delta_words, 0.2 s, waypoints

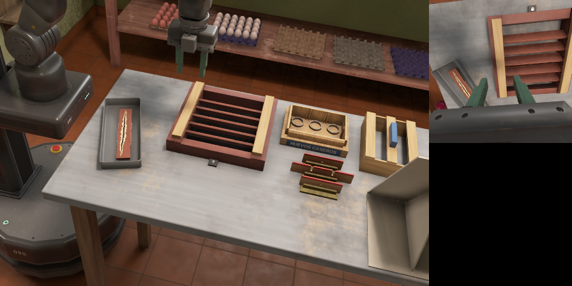R -9 641 940, 0 100 0, 97 0 -23, 46. Base. Camera 808, 5 69 73, 100 -8 0

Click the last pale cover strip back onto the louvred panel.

done
